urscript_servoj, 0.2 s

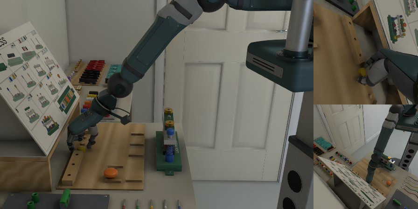R joints -79 78 64 -3 -28, 202 692 16, 30 5 -95, -18 98 0, 20, tips 15 22 124, 15 71 125, 6 43 74. Torso joints 770. Base. Camera -808 759 558, 89 -27 -37, -28 -96 3
servoj([-1.3720, 1.3695, 1.1253, -0.0562, -0.4860])
rq_move(202)
set_thumb([0.015, 0.022, 0.124])
set_index([0.015, 0.071, 0.125])
set_middle([0.006, 0.043, 0.074])
set_torso([0.770])
set_base([0.000, 0.000, 0.0000])

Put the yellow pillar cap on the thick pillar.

servoj([-1.3713, 1.3695, 1.1269, -0.0581, -0.4866])
rq_move(204)
set_thumb([0.015, 0.025, 0.124])
set_index([0.015, 0.069, 0.125])
set_middle([0.006, 0.043, 0.075])
set_base([0.000, 0.000, 0.0003])
